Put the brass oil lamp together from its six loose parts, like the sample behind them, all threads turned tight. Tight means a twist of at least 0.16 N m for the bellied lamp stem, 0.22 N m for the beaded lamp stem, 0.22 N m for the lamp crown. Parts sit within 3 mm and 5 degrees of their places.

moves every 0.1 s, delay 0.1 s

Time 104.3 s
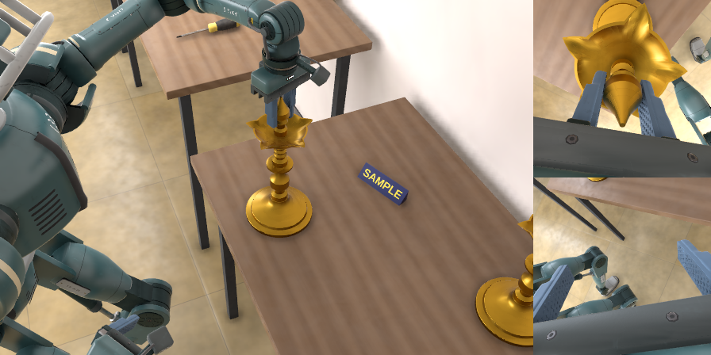C547 R467688347526567570582523448110e397696285 L509686468500600498420498440034e455643518

L502500500501558500500
L502500500501558500500
L502500499500558500500
L502500499500558501500e502503499
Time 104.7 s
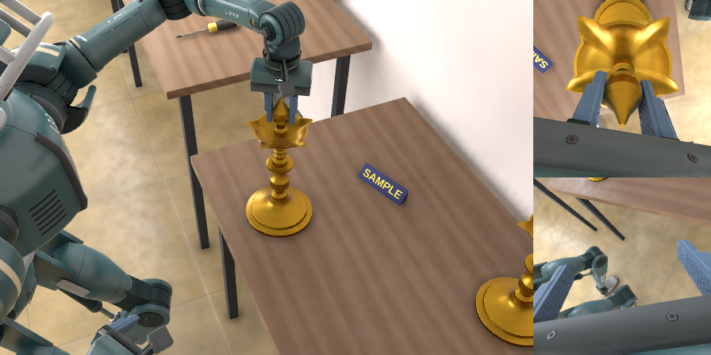C547 R467688347526567570582523448110e397696285 L510686468500600499403500523034e456646517

L502499499500558501500
L501499499500558501500
L501498498501558501500
L501498498501558501500
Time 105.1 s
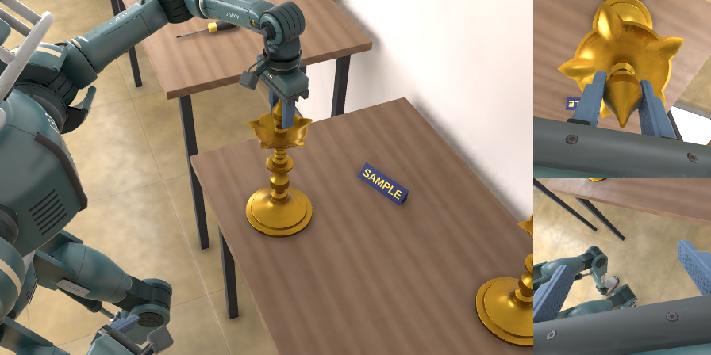C547 R467688347526567570582523448110e397696285 L510686468500600498456502590034e456648517

L501498498501554501500
L501498499501533500500e501498498
L501497499501512500500
hold
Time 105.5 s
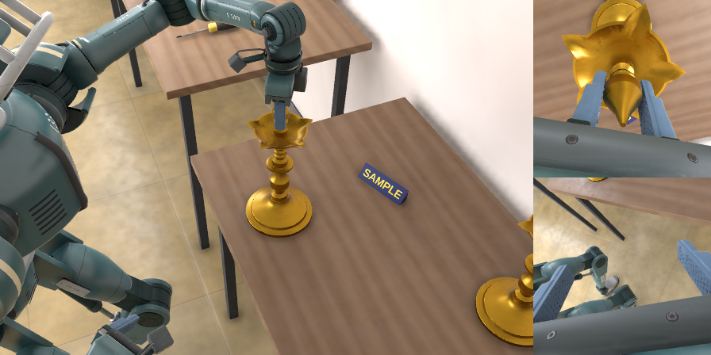C547 R467688347526567570582523448110e397696285 L510686467500600498517502599034e457649517

hold
L500499500500500500500
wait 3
L501499499500475499510
L501499499500451499507
